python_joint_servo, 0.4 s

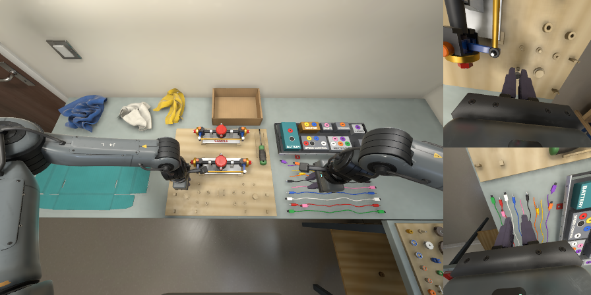R joints 112 68 -125 131 -74 -3 -120, 343 -328 171, 0 0 -100, 100 -1 0, 21. L joints 90 31 -121 114 -61 -13 -100, 372 152 54, 0 0 -100, -100 1 0, 12. Torso joints 674. Base. Head 0 66. Camera 219 0 764, 41 0 -91, 0 -100 0
right.servo_j([1.955, 1.194, -2.174, 2.281, -1.292, -0.049, -2.095])
right.gripper.move(0.021)
left.servo_j([1.567, 0.540, -2.116, 1.992, -1.066, -0.221, -1.752])
left.gripper.move(0.012)
torso.move(0.674)
base.move(0.000, 0.000, 0.000)
head.move(-0.002, 1.152)

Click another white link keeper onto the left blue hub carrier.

right.servo_j([1.970, 1.198, -2.167, 2.288, -1.307, -0.034, -2.090])
left.servo_j([1.690, 0.470, -2.027, 1.983, -1.162, -0.061, -1.673])
left.gripper.move(0.000)
torso.move(0.668)
